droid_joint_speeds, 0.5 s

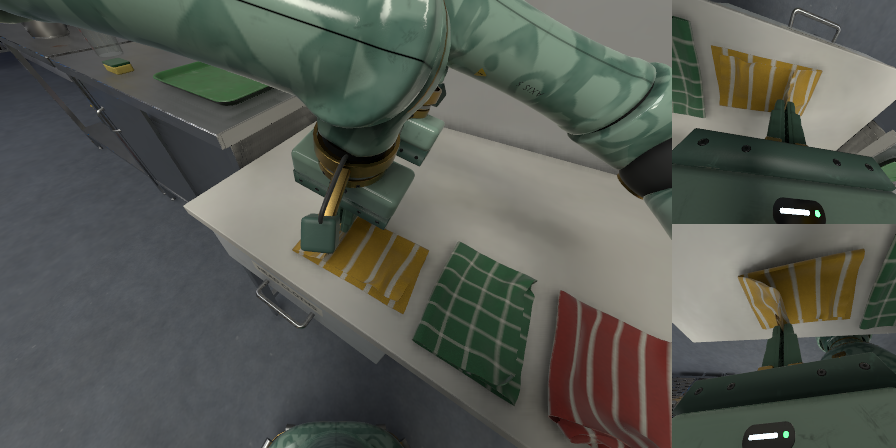R joints 110 26 -72 99 143 -119 -33, 507 -55 956, -6 23 -97, -52 -84 -16, 3. L joints 141 9 -99 112 137 -96 97, 430 -11 957, 23 4 -97, 51 85 16, 2. Torso joints 167. Base. Head 0 50. Camera 225 0 1194, 64 0 -77, 0 -100 0

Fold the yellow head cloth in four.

[-0.06, 0.11, 0.03, 0.14, -0.06, 0.05, 0.00, 0.97, 0.01, -0.10, -0.02, -0.01, -0.04, 0.02, 0.06, 0.97, 0.000, 0.000, 0.001, 0.000, 0.00, 0.00]
